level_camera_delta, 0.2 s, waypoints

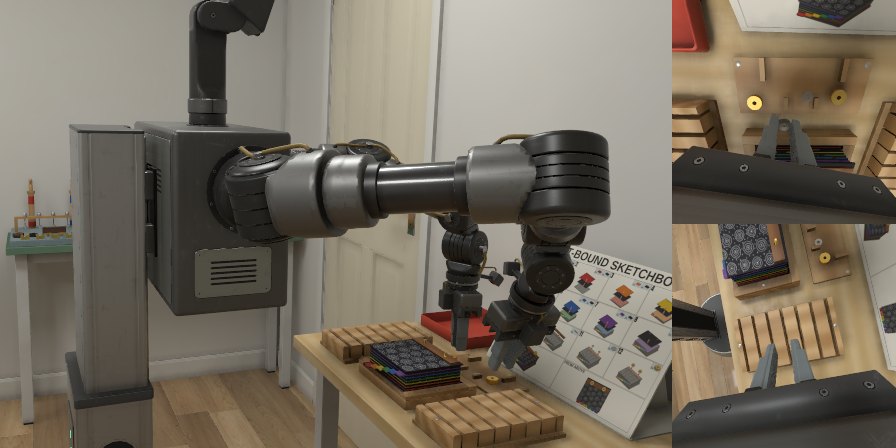R 294 417 1109, -17 91 39, 92 0 40, 20. L 274 486 1391, 1 100 0, 19 0 -98, 17. Base. Camera 544, 1 17 99, 100 -3 0

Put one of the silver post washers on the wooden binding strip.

R500500500 L469474492500508501496 B500500500
